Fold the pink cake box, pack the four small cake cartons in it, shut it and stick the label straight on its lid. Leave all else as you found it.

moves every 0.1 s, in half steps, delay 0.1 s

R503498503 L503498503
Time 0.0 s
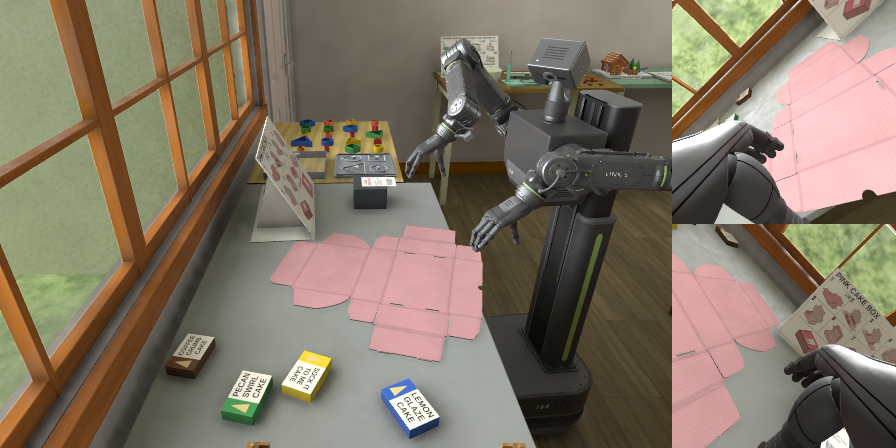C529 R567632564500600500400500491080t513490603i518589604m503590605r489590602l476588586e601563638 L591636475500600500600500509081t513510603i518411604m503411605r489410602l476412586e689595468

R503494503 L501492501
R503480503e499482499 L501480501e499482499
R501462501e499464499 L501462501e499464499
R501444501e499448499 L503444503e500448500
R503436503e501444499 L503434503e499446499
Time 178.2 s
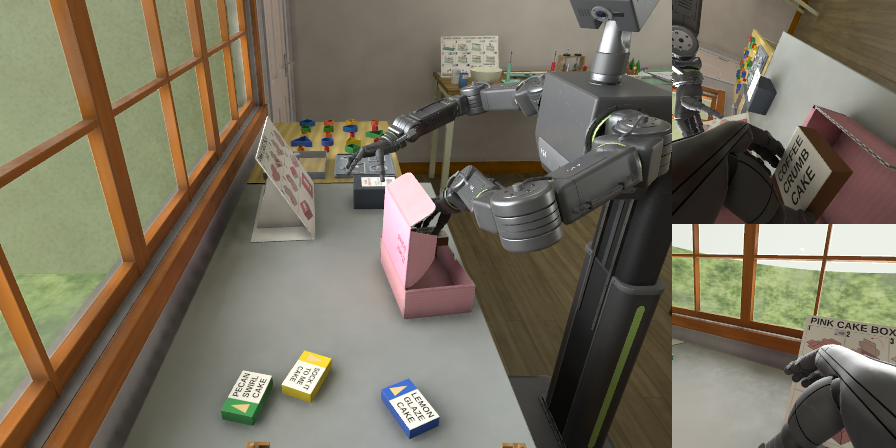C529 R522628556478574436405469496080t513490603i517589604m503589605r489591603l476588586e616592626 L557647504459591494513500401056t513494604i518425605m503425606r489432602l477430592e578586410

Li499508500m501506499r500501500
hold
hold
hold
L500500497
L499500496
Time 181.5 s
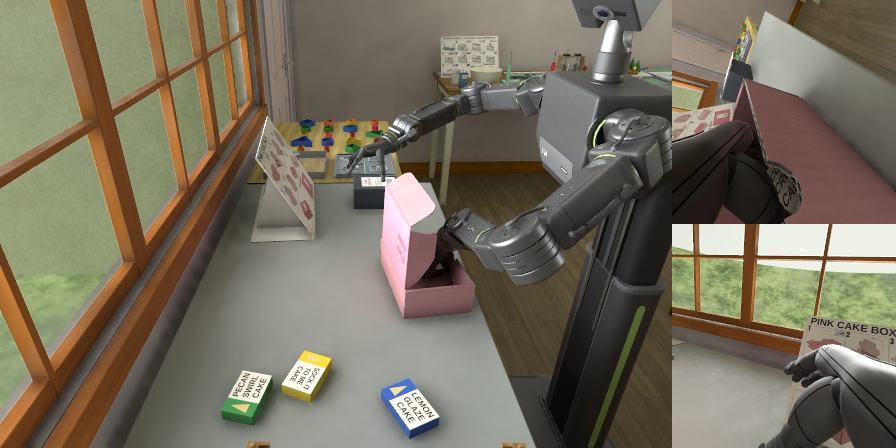C529 R522628556478574436405469496080t513490603i517589604m503589605r489591603l476588586e616592626 L557672504458590494516501401074t512505604i517418605m503418605r489418602l477420590e582604414

Lt501499500r501500500
Lr500503501l500497499
hold
Lr500502500
L501500499r500501500
L501494499t500503500i500498500m500497500r500498500l500498499
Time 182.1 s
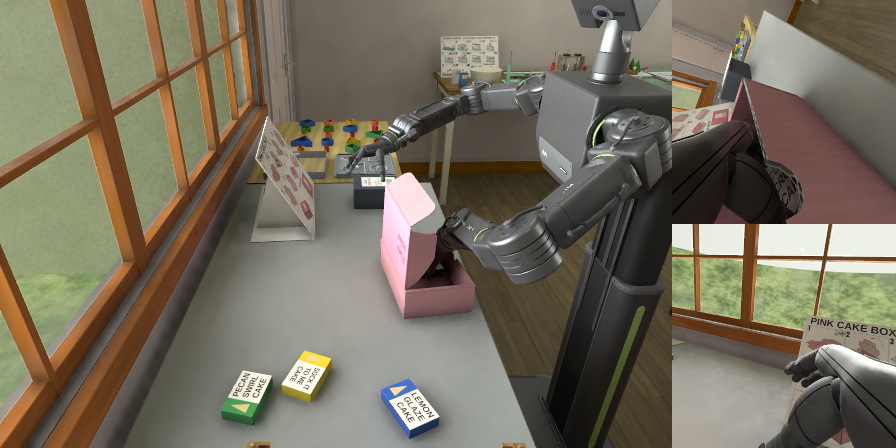C529 R522628556478574436405469496080t513490603i517589604m503589605r489591603l476588586e616592626 L557672504458591493516500401073t513504604i517418605m504418605r490417602l477417589e581603414

L501460499t500507499i500495500m500493500r500492500l500495497
L501420499m500493500r500493500
L501390499i501496499
L507382502500498503500e480428491
L526382519498492513500e474446510
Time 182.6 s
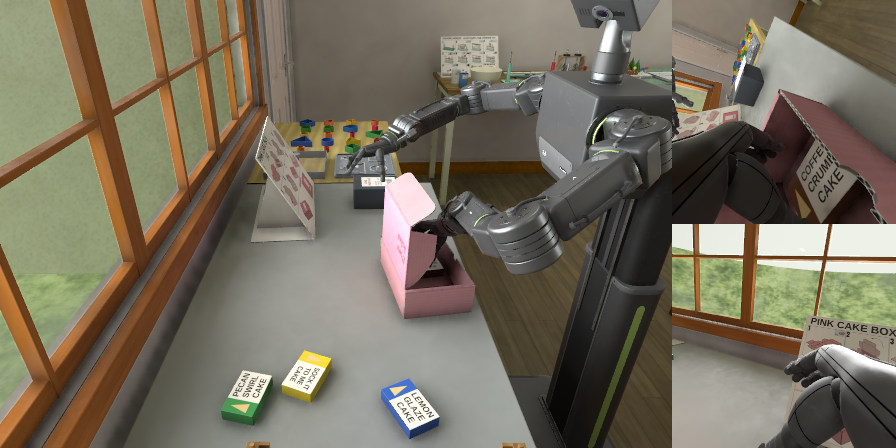C529 R522628556478574436405469496080t513490603i517589604m503589605r489591603l476588586e616592626 L557658504458591494516500401081t513510603i518413605m503411605r490410602l477413586e580597412

L547382536498486521500
L555374547496482525500i500497499
L545362545496482523500e448430587
Re499504499 L515352527495486513500e457354568
L487348507496490501500e485294531
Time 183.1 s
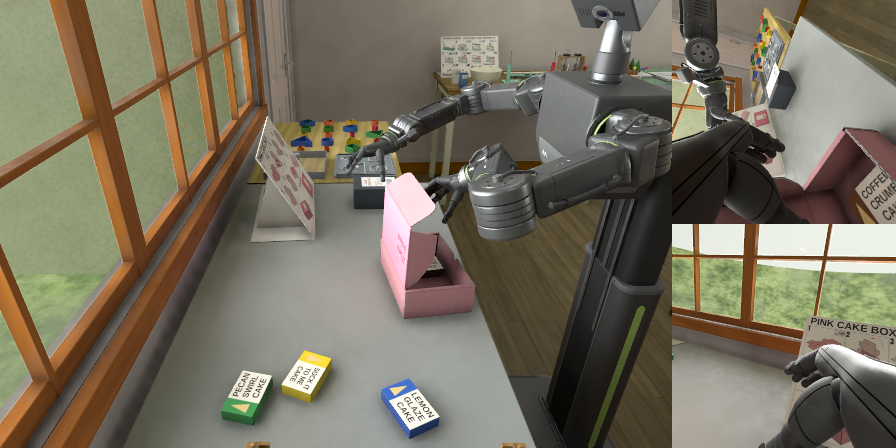C529 R522628556478574436405469496080t513490603i517589604m503589605r489590603l476588586e616592626 L565631511447584487526501403081t513511603i518413605m503410605r490410602l477412586e572587421

L465346489495492491500e520294492
L454350472496494487500e546340465
L443380441496492490500
L431420409499492496500e560476403
L423468380500490500500e562526387
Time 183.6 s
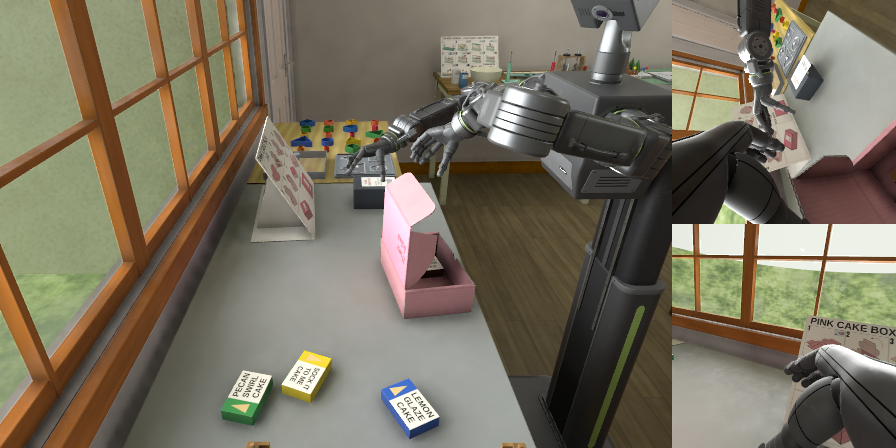C529 R523628557478574436405469496080t513490603i517589604m503589605r489591603l476588586e616592626 L556601506452585481531496405081t513511603i518413605m503410605r490410602l477412586e575551420

L422500364500488503500e567544388
L430524358500482506500e571550398
L440536356500476506500e574550409
L457552357503464506500e575554419
L474564358506452503500e571552436
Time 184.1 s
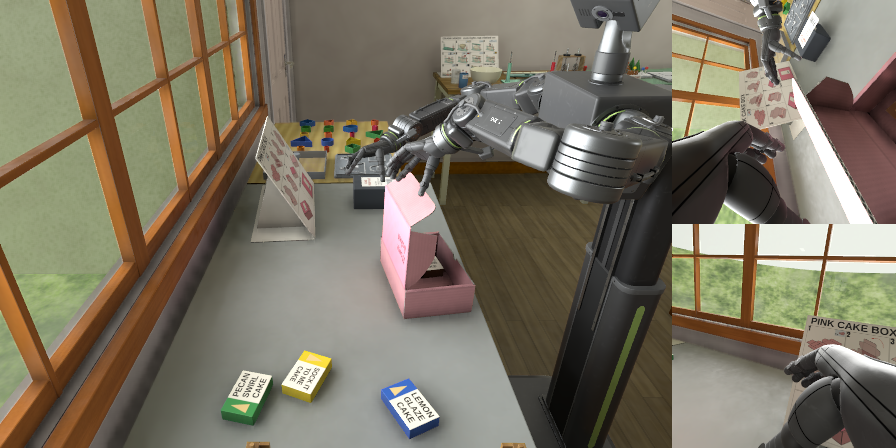C529 R522628556478574436405469496080t513490603i517589604m503589605r489591603l476588586e616592626 L540603477453585476543498410081t513511603i518413605m503410605r490410602l477412586e590558397

L486576359507442502500
L493580361507436502500
L495582363506434500500
L495582363506434500500
L495582363507432502500
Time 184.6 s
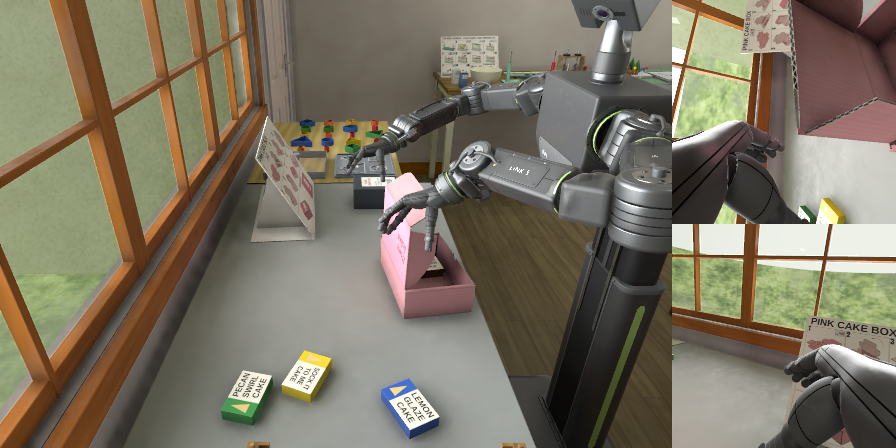C529 R522628556478574436405469496080t513490603i517589604m503589605r489590603l476588586e616592626 L537619446466586462577503436081t513511603i518413605m503410605r490410602l477412586e606570384

L493584364508430500500
L493590370507424499500e511520495
L490594375506418497500e486512505
L488596379506414497500
L487596381506412497500
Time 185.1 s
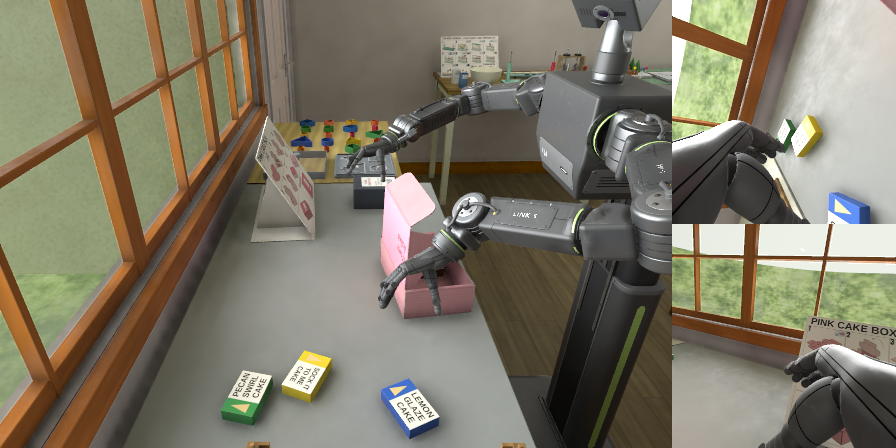C529 R523628556478574436405469496080t513490603i517589604m503589605r489590603l476588586e616592626 L536639417491589455599504486081t513511603i518413605m503410605r490410602l477412586e613576380

L488596382507412496500
L490590389506418497500
L493562422503442497500
L497532462
L500508492500490500500
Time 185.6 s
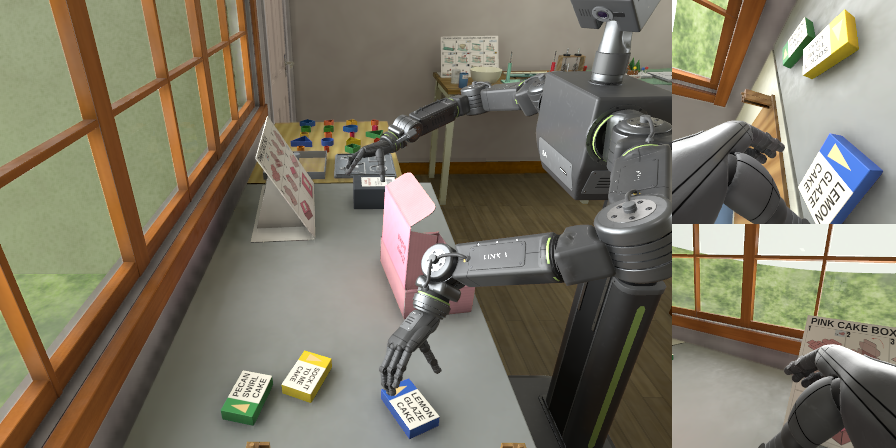C529 R522628556478574436405469496080t513490603i517589604m503589605r489591603l476588586e616593626 L534657394518591462591500541081t513511603i518413605m503410605r490410602l477412586e606581384

L501500501
hold
L499504501t500498501i500503501m500503500r500503500l500501501
L496526501t500496501i500505500m500505500r500505500l500503502
L493550498t500496501i500504500e471516519
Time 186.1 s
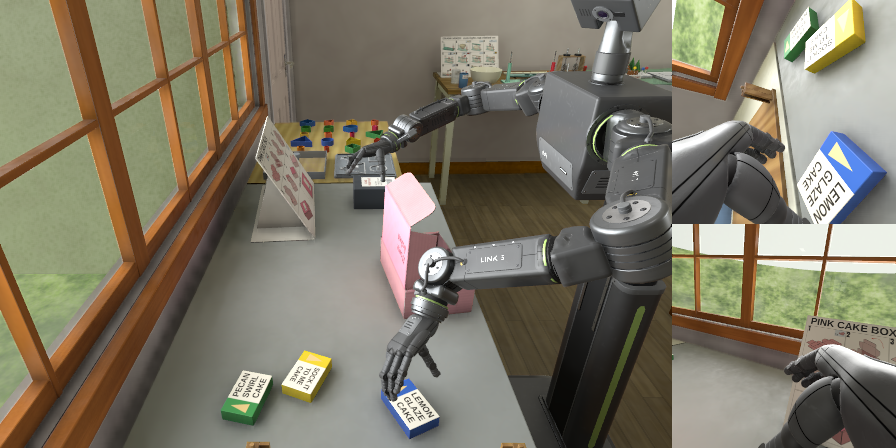C529 R522628556478574436405469496080t513490603i517589604m503589605r489591603l476588586e616593626 L534658394519591462590500543081t513510603i518414605m503412605r490412602l477413586e604582385

L496560498t500496501m499500500r500504500
L497554500t500495501i500497499m499500500l500502501
L500548500t500500501i500495498m500502500
L501542501m501500500
L503528500t500496501i500497499m501502500
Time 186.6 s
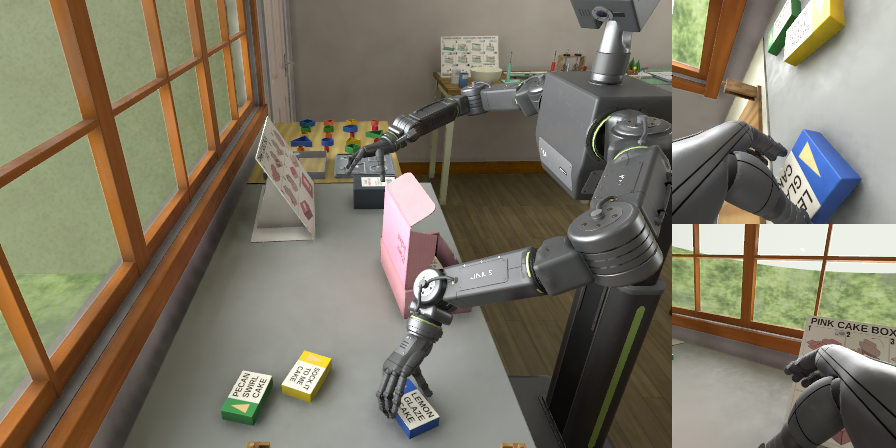C529 R522628556478574436405469496080t513490603i517589604m503589605r489591603l476588586e616593626 L533670394519591462590500543075t513505605i517419607m503415605r490417602l477417588e600585388

Lt500499500i500498499m500502500
Lt500497501i500496499m500501500
Lt500495501i500497499m500502500r500503500l500502501
Lt500493501i500499500m500502500r500501500l500501500
Lt500493501i500501500r500503500l500503501
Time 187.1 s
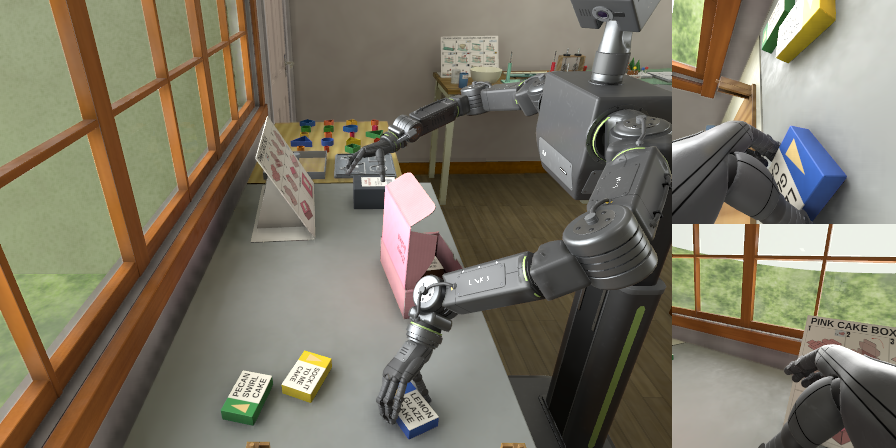C529 R522628556478574436405469496080t513490603i517589604m503589605r489591603l476588586e616593626 L533672394519591462590500543071t512501606i517418606m504417605r490418602l477417589e599587389

Lt500494500i500501500m500502500
Lt500494500i500502500m500502500
Lt500493500i500503501m500503500r500502500l500501501
Lt501493500i500504501m500503500r500502500l500502501
Li500505500m500503500r500502500
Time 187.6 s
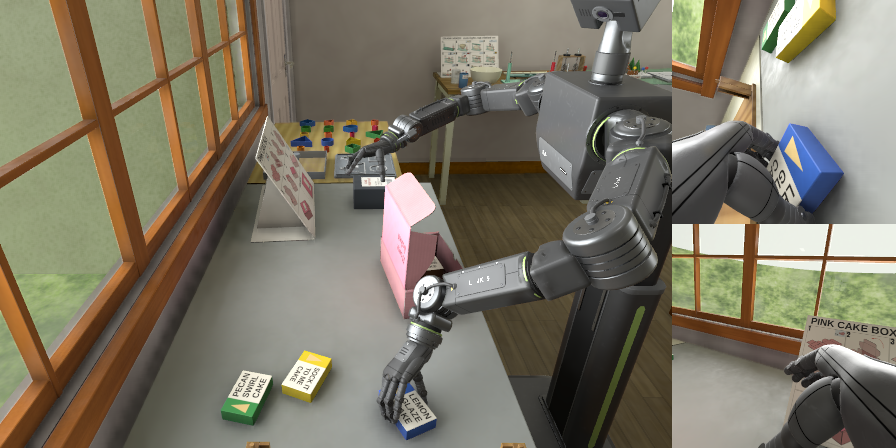C529 R522628556478574436405469496080t513490603i517589604m503589605r489591603l476588586e616593626 L533672394519591462590500543061t512494606i517419607m504421605r490421602l476420590e599587389

Lt501495500
Lt500494500r500502500
Lt500494499m500503500l500501501
Lt500493499i500503500r500503500
Lr500502500l500502501
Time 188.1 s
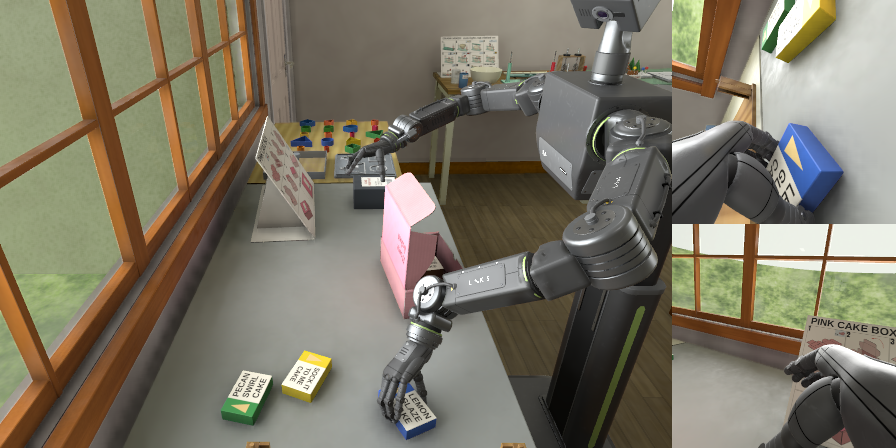C529 R522628556478574436405469496080t513490603i517589604m503589605r489591603l476588586e616593626 L533673394519591462590500543058t513493606i517422606m504422605r490422602l476422591e599587389

Lt500491499i500505500m500504500l500503501
Li500505500m500505500
Lt499490499i500505500l500502500
Lt499489499i500506500m500506500l500502500
Lr500502500l500502500
Lt500488499i500506500
hold
L504494502
L504478502
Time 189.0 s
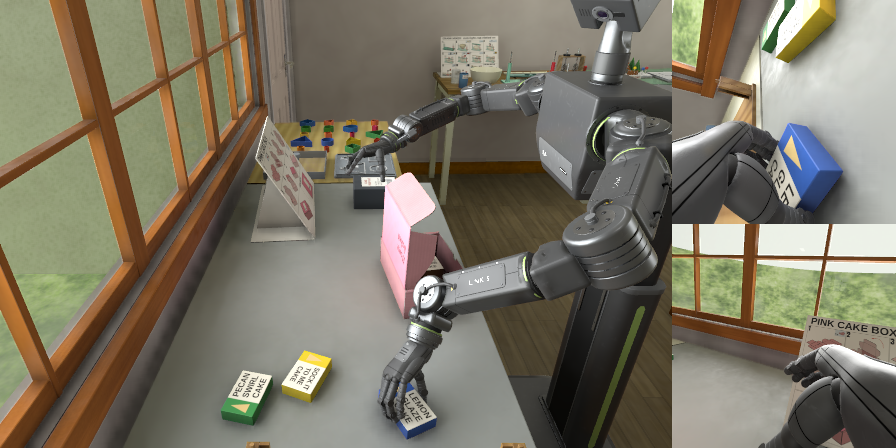C529 R522628556478574436405469496080t513490603i517589604m503589605r489591603l476588586e616593626 L533673394519591462590500543056t513493605i518424606m504424605r490423602l477427592e599587389

L501456501
L501428504
L502406511500506500500
L507396534500524500500
L512394557500544500500e539458474
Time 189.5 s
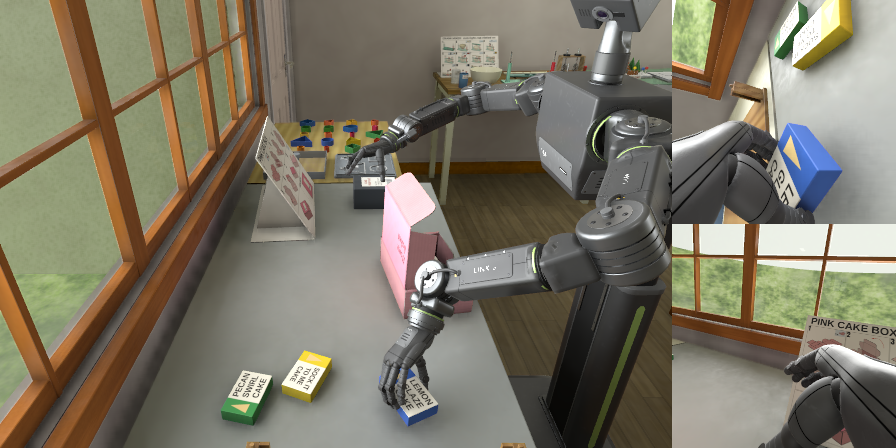C529 R522628556478574436405469496080t513490603i517589604m503589605r489591603l476588586e616593626 L533662394518591462590500543056t513493605i518424606m504424605r490423602l477428592e602583386

L516398576500558500500
L517402583500564500500
L518406584500566500500t499488499
L517406585500568500500
L517408583500568500500
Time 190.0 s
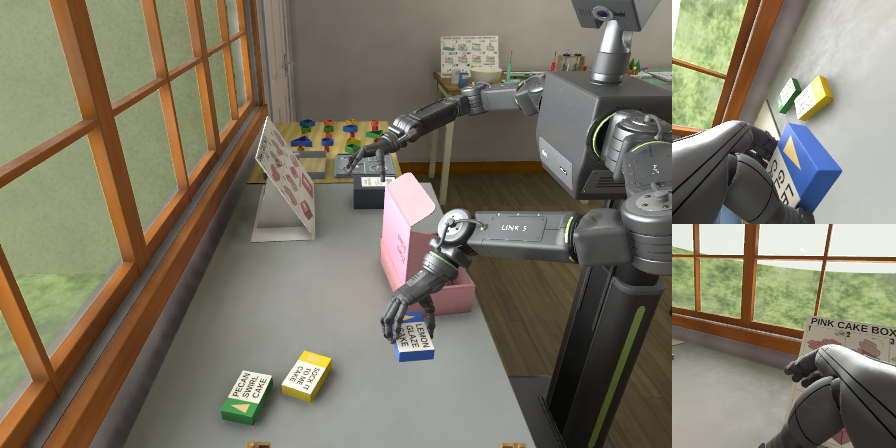C529 R522628556478574436405469496080t513490603i517589604m503589605r489591603l476588586e616592626 L535641409502591458600500504056t513493605i518424606m504424605r490423602l477427592e612576381

L516408584500566500500
L516408584500566500500
L516408584500566500500
L516406584500568500500
L517406583501568499500
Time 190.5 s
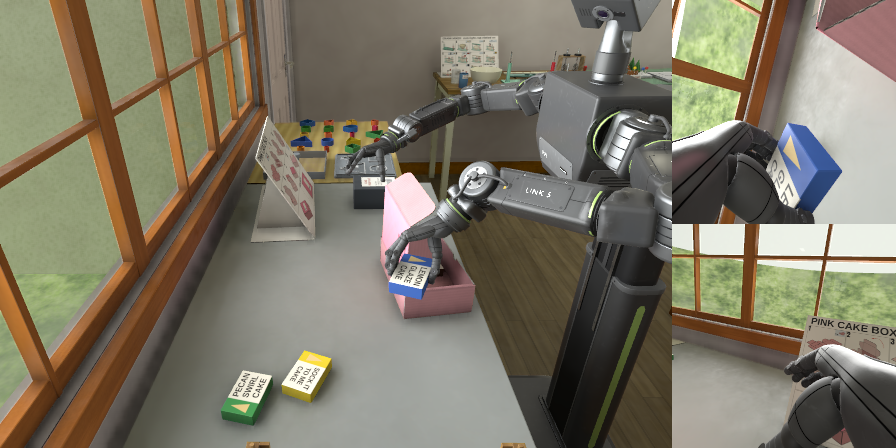C529 R522628556478574436405469496080t513490603i517589604m503589605r489590603l476588586e616593626 L537621427481590462590500456056t513493605i518424606m504424605r490423602l477427592e617572379

L517406583501566499500e489472505
L517408585503566500500e481466509
L526418599501566501500
L541430615501564501500
L558450629500556500500
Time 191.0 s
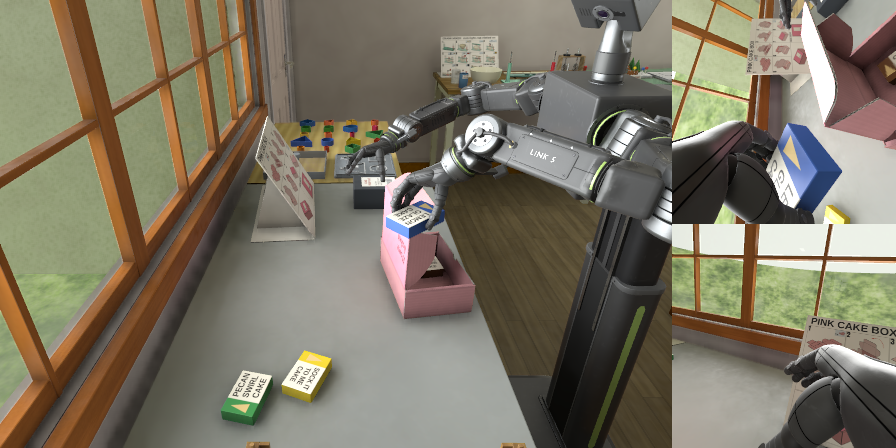C529 R522628556478574436405469496080t513490603i517589604m503589605r489591603l476588586e616593626 L540602446465590475558500419056t513493605i518424606m504424605r490423602l477427592e615566380

L570468640501550499500
L577486644501542499500e426460547
L577496647501534499500e416456557
L576508648501522499500e401454579
L574520647501512499500e392456601
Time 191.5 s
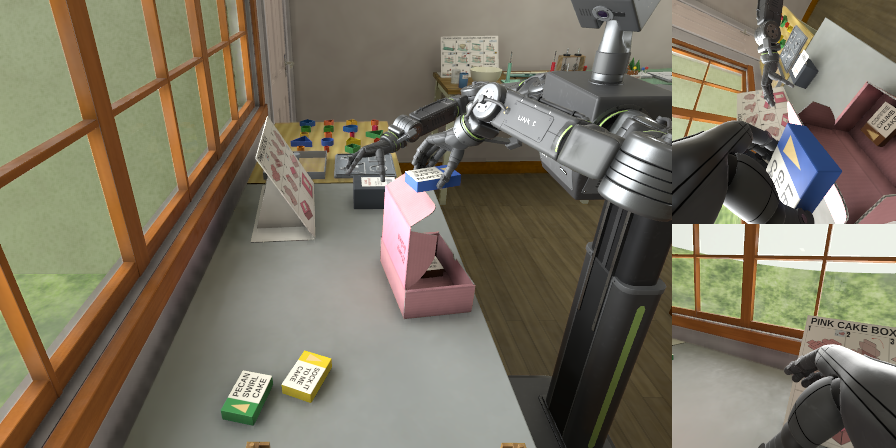C529 R522628556478574436405469496080t513490603i517589604m503589605r489591603l476588586e616593626 L554595475459590488526499403056t513493605i518424606m504424605r490423602l477427592e602558388

L572538644
L565558631503506500500
L545594589503512500500
L524628540504522499500
L507652496503528497500e486608491
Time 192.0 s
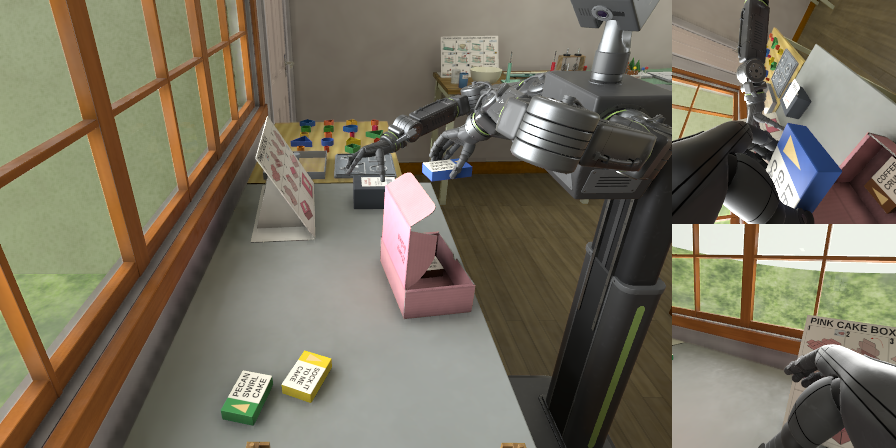C529 R522628557478574436405469496080t513490603i517589604m503589605r489591603l476588586e616592626 L567605504458590491519499402056t513493605i518424606m504424605r490423602l477427592e580554411

L495658469501528499500e508606465
Re500500500 L486650442e532594446
L479634419500506500500e552576430
L471610393500488500500e572558419
L467584380500478500500
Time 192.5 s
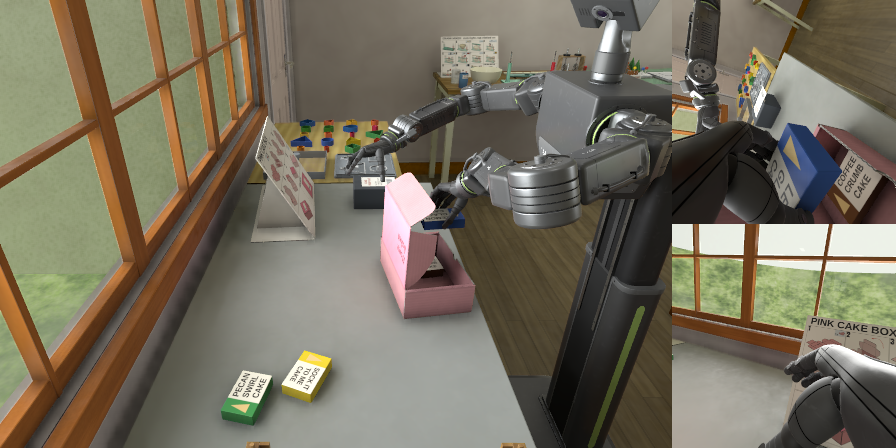C529 R522628556478574436405469496080t513490603i517589604m503589605r489590603l476588586e616592626 L565636497458591498504500400056t513493605i518424606m504424605r490423602l477427592e582575403

L476552407500480500500
hold
L498506486
hold
hold
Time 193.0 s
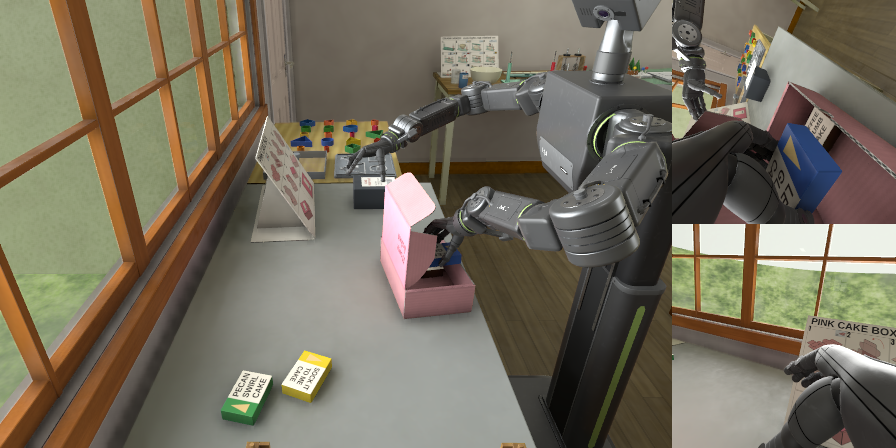C529 R523628556478574436405469496080t513490603i517589604m503589605r489590603l476588586e616592626 L560648481458591494514500401056t513493605i518424606m504424605r490423602l477427592e593580392

L500524503
L499552501
L499576501
L500582500
L503582500
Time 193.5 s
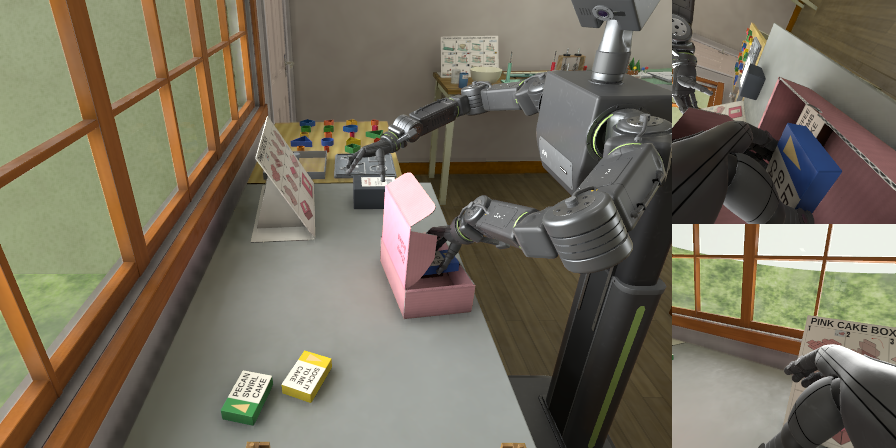C529 R522628556478574436405469496080t513490603i517589604m503589605r489590603l476588586e616592626 L560655481458591494514500401056t513493605i518424606m504424605r490423602l477427592e592585394

L503576500
L504562499
L504542499
L503522500
L503508500
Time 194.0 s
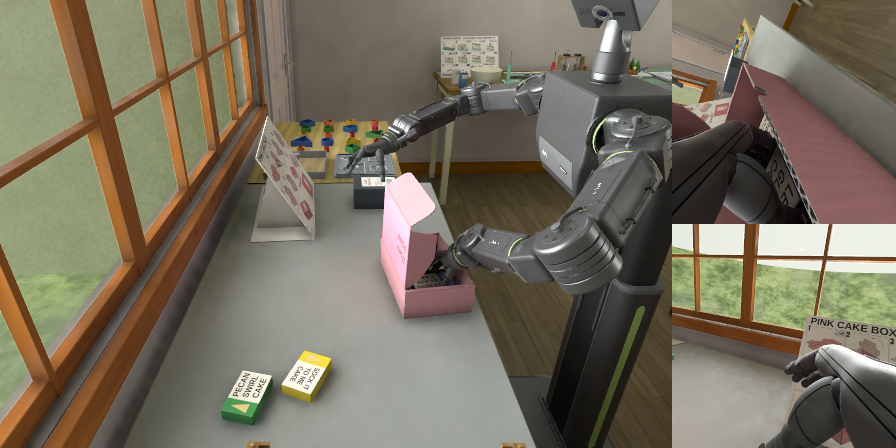C529 R522628556478574436405469496080t513490603i517589604m503589605r489591603l476588586e616592626 L560670481458591494514500401056t513493605i518424606m504424605r490423602l477427592e593595396

hold
hold
Lt499491500i500504500m500504499
Lt500497500i500501500m500501500r500501500
Lt500501500i500499500m500499500r500499500
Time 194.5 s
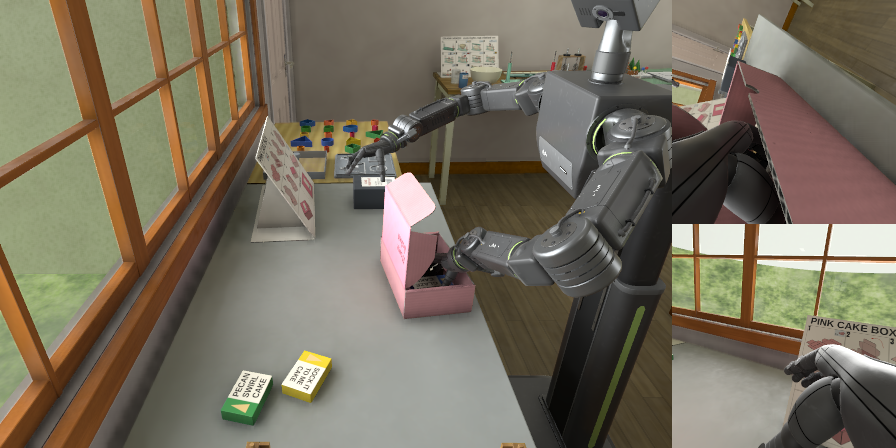C529 R522628556478574436405469496080t513490603i517589604m503589605r489591603l476588586e616592626 L560672481458591494514500401057t513493605i518424606m504424605r490423602l477427592e593596396

Lt500501500i500498500m500498500r500498500l500498500
Lt500501500i500498500m500498500r500497500
Lt500502500i500498500m500497500r500497500l500497500
Lt500507500i500495500m500495500r500495500l500494498
Lt500507500m500496500r500497500l500492497
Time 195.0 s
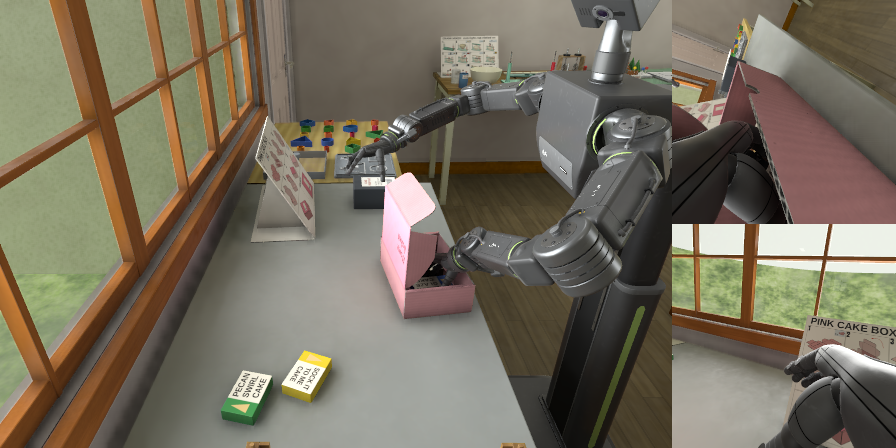C529 R522628556478574436405469496080t513490603i517589604m503589605r489591603l476588586e616592626 L560672481458591494514500401063t513496605i518421606m504421605r490420602l476424591e593596396

L501500499t500506500i500498500m500498500
hold
hold
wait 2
L501458499t500504500i500496500m500496500r500496500l500497499e492466494
L501416499t500507498i500494499m500493500r500492500l500495497
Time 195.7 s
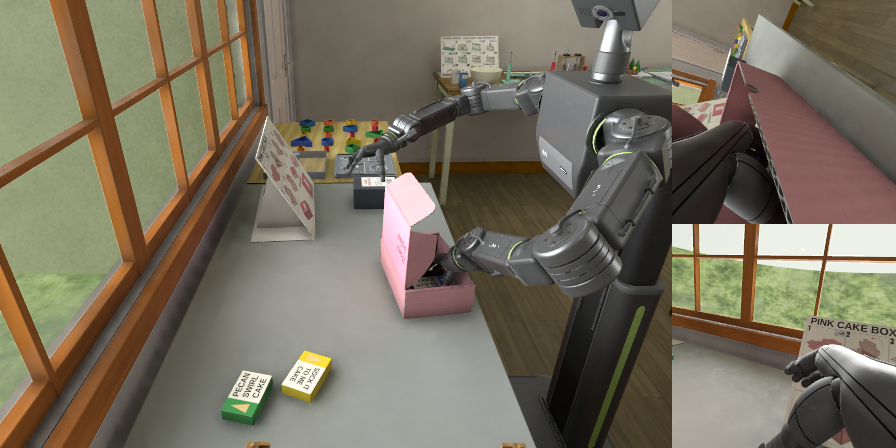C529 R522628556478574436405469496080t513490603i517589604m503589605r489591603l476588586e616592626 L560672481458591494514500401073t513503605i518418606m503418605r490418602l476417589e593596396

L501384499i500494499
L506380492501502499500m500496500
L521394464507512493500t500501500
L539412431515522489500t501501500
Re499502499 L545432414520526487500e610416430
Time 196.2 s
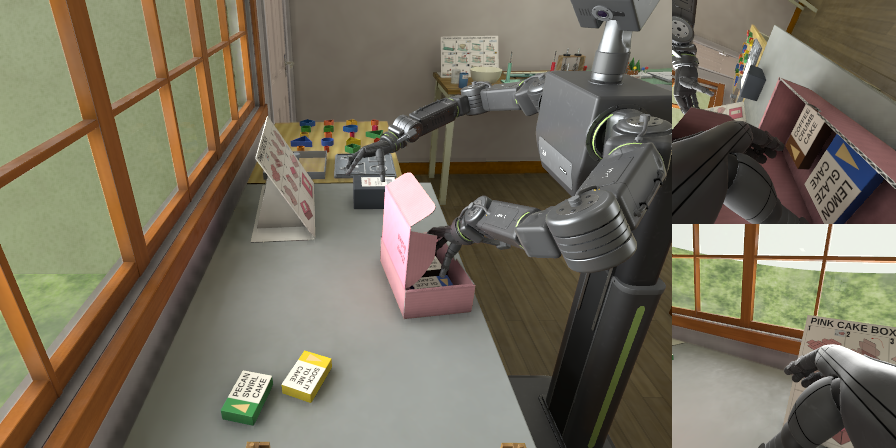C529 R522628556478574436405469496080t513490603i517589604m503589605r489591603l476588586e616593626 L561651480459591496512501401081t513510603i518411604m503411605r490410602l477415587e595581391

L540448416522522488500t499500500e611440443
L529462423520516489500t499500500e611480451
L524468429520514489500e613518460
L508476415519500491500e617540467
L482488390513478493500
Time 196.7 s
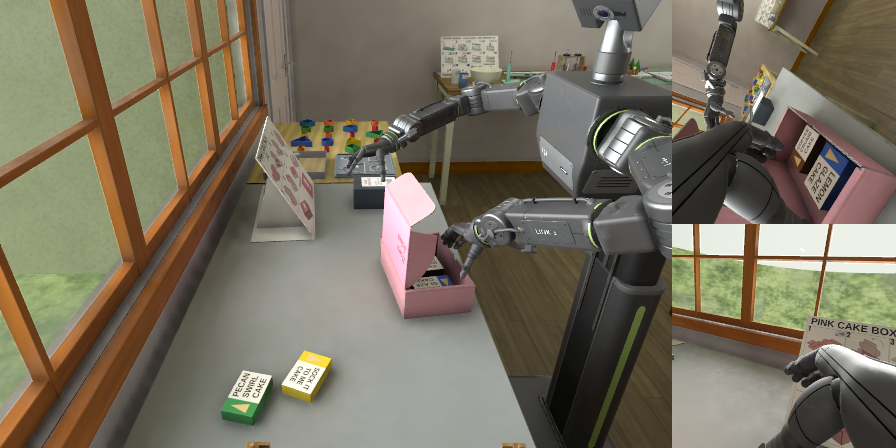C529 R522628556478574436405469496080t513490603i517589604m503589605r489591603l476588586e616593626 L569640463468594514497514401081t513511603i518411604m503410605r490410602l477414587e619571378

L453502368504452496500
L428516359497434494500e561518492
L404526374490430495500e506500500
L377532401487432498500e445486508
Re499504499 L357536429484436498500e400486514
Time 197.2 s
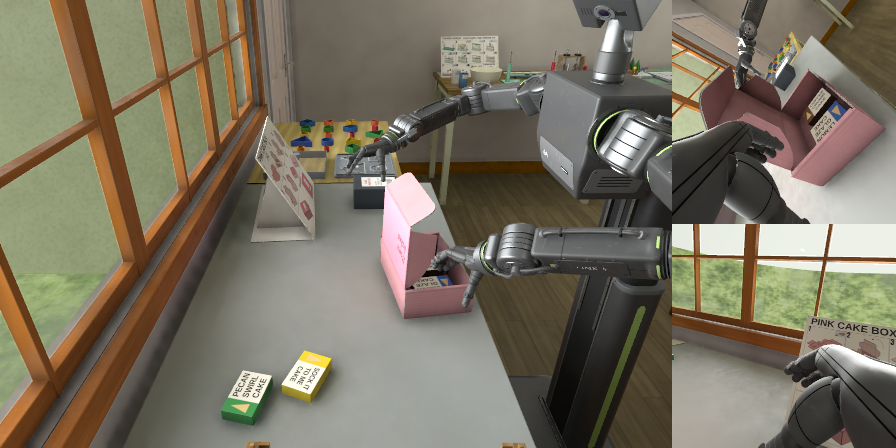C529 R523627556478574436405469496080t513490603i517589604m503589605r489590603l476588586e616593626 L559640437468594509529518406081t513511603i518411604m503410605r490410602l477414587e636577375

L343538447484440501500e376486526
Re500498500 L340538458484444501500e364496539
L340536461483446502500
L340536461483446502500
L337536461481446504500
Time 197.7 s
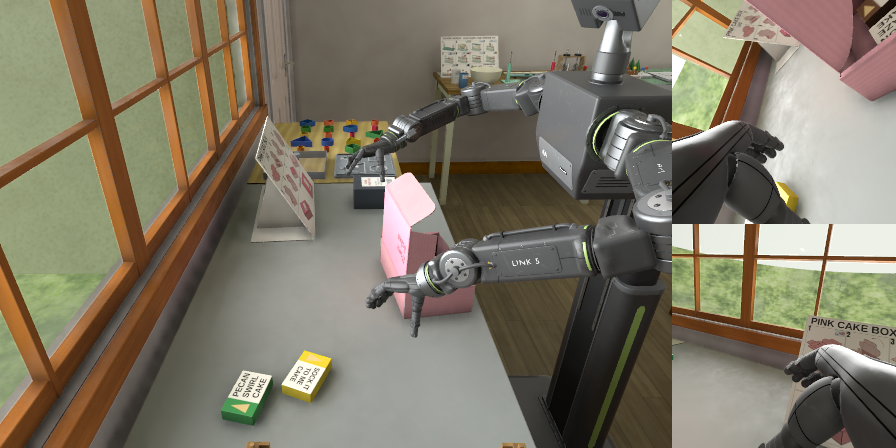C529 R522628556478574437405469496080t513490603i517589604m503589605r489591603l476588586e616593626 L526648424472595485567508426081t513511603i518411604m503410605r490410602l477414587e612575381

L337538461481444504500
L337538461482444501500e370544616
L368532470484454501500e390536614
L421516483
L469506493
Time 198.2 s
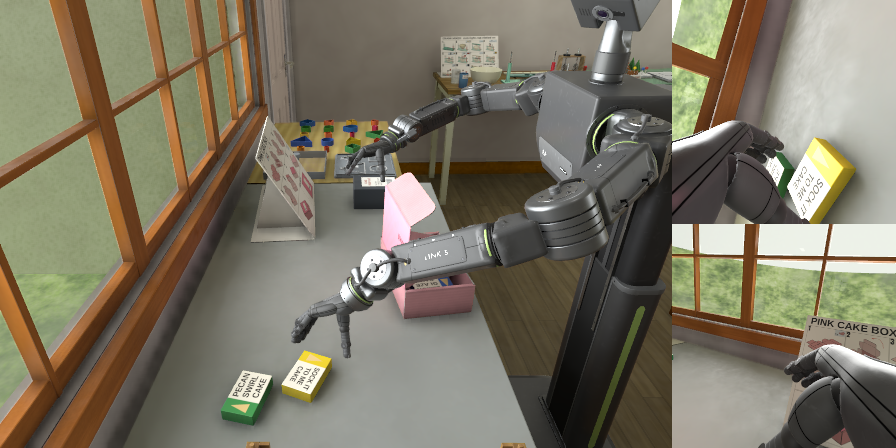C529 R522628556478574437405469496080t513490603i517589604m503589605r489590603l476588586e616593626 L492657415483592464590500457081t513511603i518411604m503410605r490410602l477414587e585582401

L494498497497496503500
hold
L501500499
hold
L497514500t500495501i500507501m500505500r500505500l500503502
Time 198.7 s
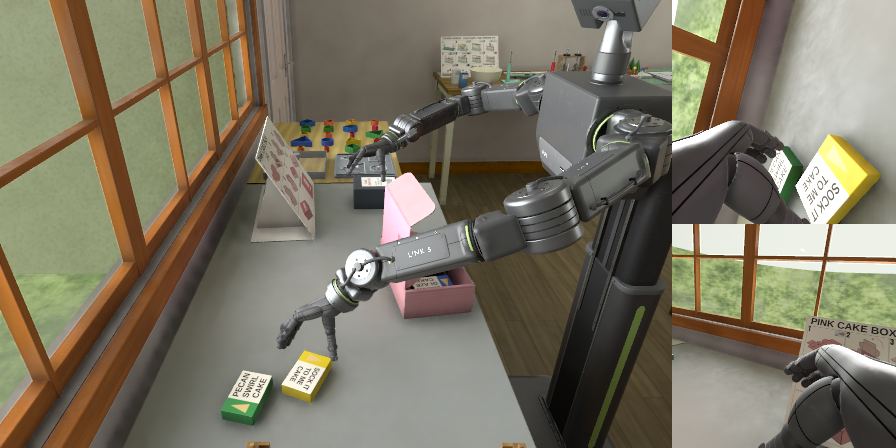C529 R523628556478574436405469496080t513490603i517589604m503589605r489591603l476588586e616593626 L488657414484591461592500461081t513511603i518411604m503410605r490410602l477414587e581583405

L492538497
L490556495t500495501r500505500l500502501
L493558496t500496501m500499500r500503500
L499552499t500492501i500503501m500501500
L503546500t500499500i500501500m500500499
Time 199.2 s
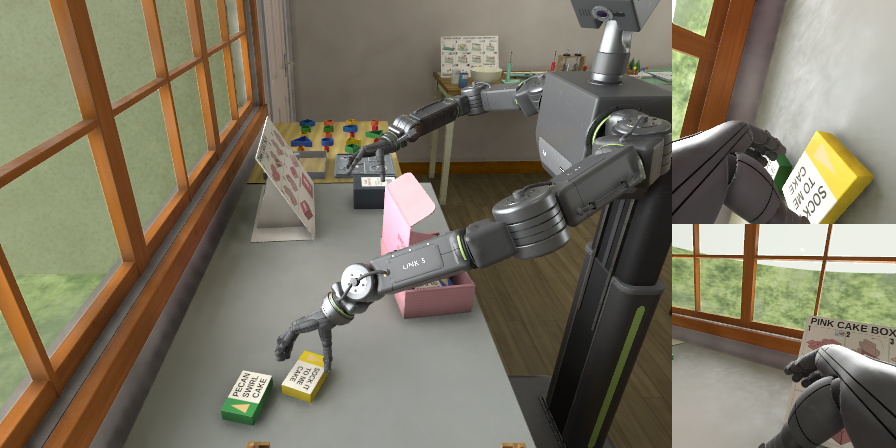C529 R522628556478574436405469496080t513490603i517589604m503589605r489591603l476588586e616593626 L486665413484591461592499461076t513505605i518418605m503415605r490416602l477417588e579589410

L506536500t500496501i500502501m500502500
L504520502t500503499i500498499m500502500
hold
L503500500t500503499
Li500499500
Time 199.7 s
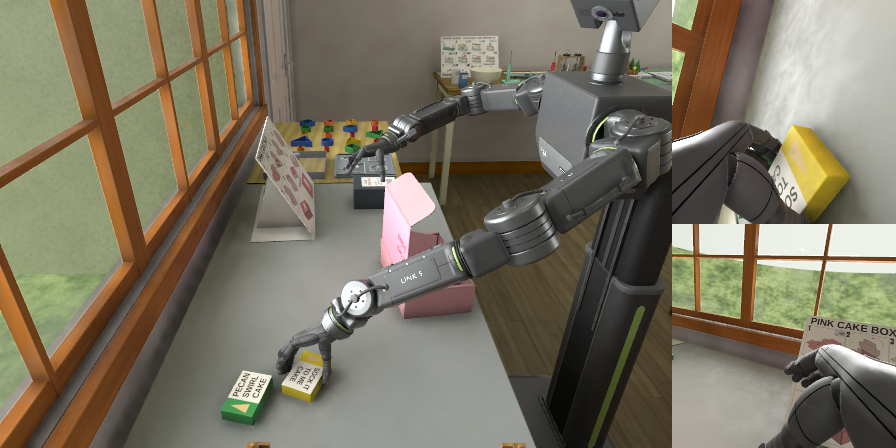C529 R522628556478574436405469496080t513490603i517589604m503589605r489590603l476588586e616593626 L486672413484591461592500461072t513502605i518419605m503417605r490417602l477417588e578594413

hold
Lt500494500i500507500m500505500r500505500l500502501
Lt500494500i500506500
Li500506500m500505500r500505500
Lt499500500i500506500m500505500r500505500l500502501
Lt500501500i500506500m500505500r500505500l500502501
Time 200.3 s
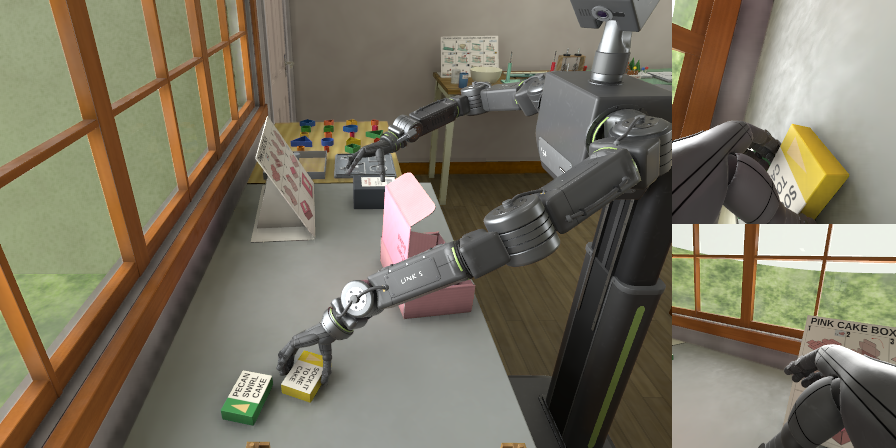C529 R522628556478574436405469496080t513490603i517589604m503589605r489591603l476588586e616593626 L486672413484591461592500461063t513498604i518423605m504422605r490422602l477419589e578594413

Lt500501500i500506500m500505500r500505500l500503501
Li500499500m500505500r500505500l500504502
Li500499500m500505500r500505500
Lm500505500r500505500l500507501
Lt500495501i500503500m499500500r500505500l500509501
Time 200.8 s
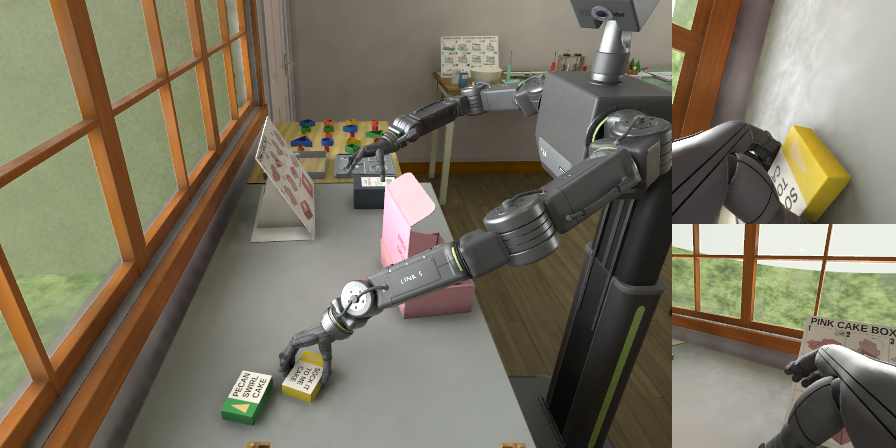C529 R522628556478574436405469496080t513490603i517589604m503589605r489590603l476588586e616593626 L486672413484591461592500461060t513500604i518427605m504429605r490429602l477423591e578594413

Lt500488501i500506500m500500499r499500500
Lt500482500i500508500m500501499r500501500
Lm500503500
Li500508500m500504500
Lt499487500m500505500
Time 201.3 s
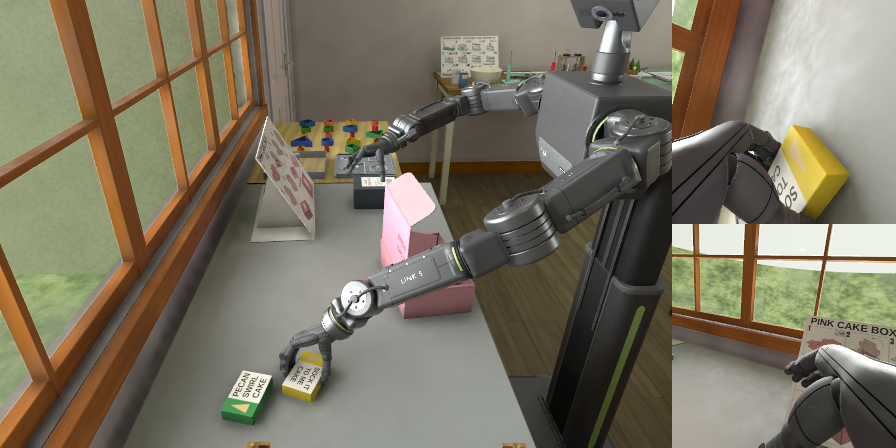C529 R522628556478574436405469496080t513490603i517589604m503589605r489590603l476588586e616593626 L486672413484591461592500461056t513497605i518429605m503428605r490429602l477432592e578594413

hold
hold
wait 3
L506498500
hold
hold
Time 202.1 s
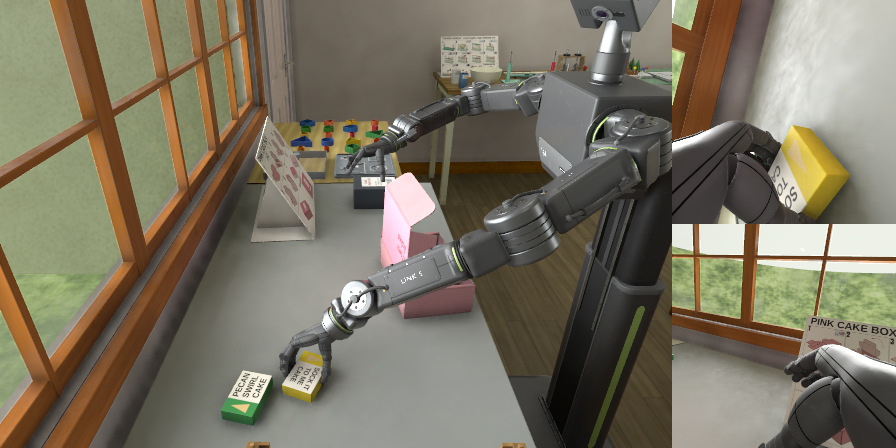C529 R522628556478574436405469496080t513490603i517589604m503589605r489591603l476588586e616593626 L486672413484591461592500461056t513498605i518429605m503429605r490429602l477432592e578594413

hold
L504480502
L504458502
L508428503
L522412506500506500500e520440451
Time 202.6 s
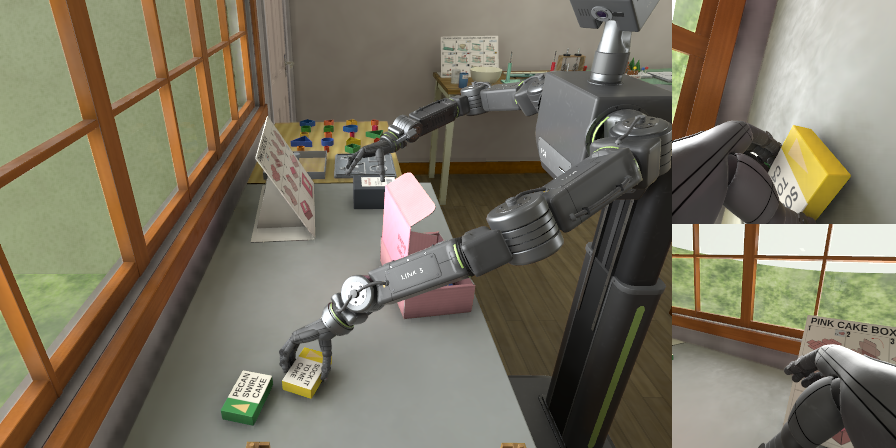C529 R522628556478574436405469496080t513490603i517589604m503589605r489591603l476588586e616593626 L486669413484591461592500461056t513498605i518429605m503429605r490429602l477432592e579592411

L562414522500524500500e548434422
L605430536500542500500e577436404
L638448548500556500500
L652458555501562499500i499508499m501504499r500502500
L655464558501564499500
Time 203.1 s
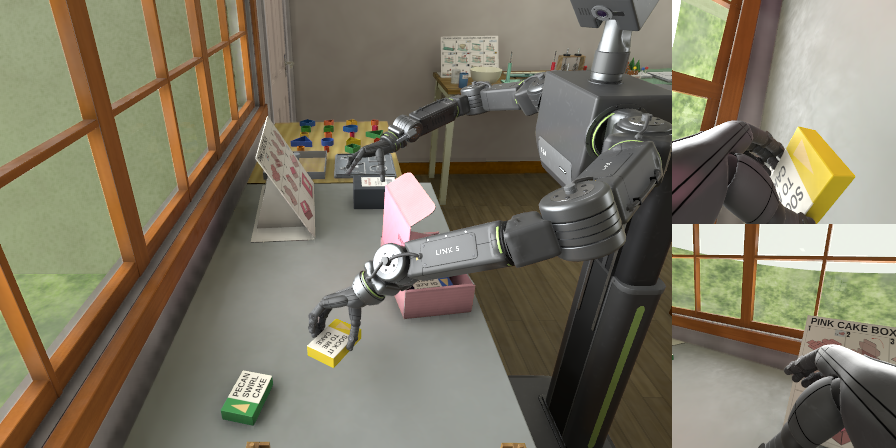C529 R522628556478574436405469496080t513490603i517589604m503589605r489591603l476588586e616592626 L503653420474590465580500440056t512498605i518429605m503429606r490431602l477432592e591580394

L655466558501564499500
L654468559501564499500r500502500
L654466559503564497500
L654466559503564497500
L652466557501564499500
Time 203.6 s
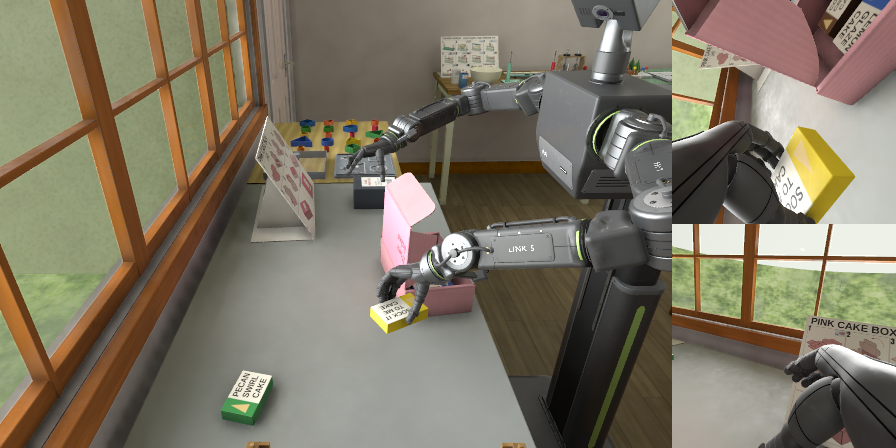C529 R522628556478574436405469496080t513490603i517589604m503589605r489590603l476588586e616593626 L535646432461590481544500410056t512498605i518429605m504429605r490433602l477432592e613574380

L652466557501564499500
L649466560500566497500
L636470570500566497500
L619478583501566499500
L590492608501566499500
